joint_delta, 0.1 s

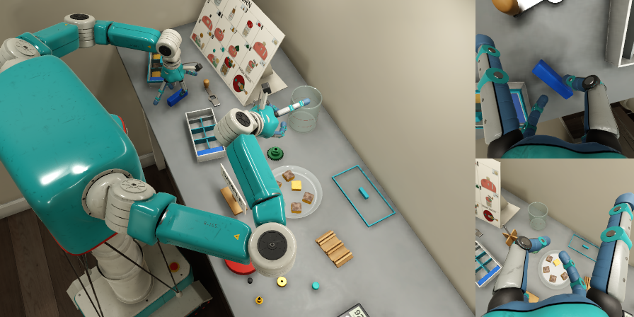R joints 61 77 -46 136 -133 74 11, 492 -259 334, 82 11 -56, -18 -88 -43, 23, tips 0 -18 123, 96 0 109, 0 18 123, -94 0 110. L joints 51 43 -55 94 -114 90 -28, 464 222 50, 0 -2 -100, 14 -99 2, 36, tips 0 25 123, 96 0 109, 0 -25 123, -96 0 109. Torso joints 559. Base. Camera -82 -775 1272, 36 43 -83, 77 -63 1

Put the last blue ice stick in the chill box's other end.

R499500499500498500501501t500500500i500500500m500500500r497500497 L487490498486485488491501t500501500i500500500m500499500r500500500 T501 B500500500
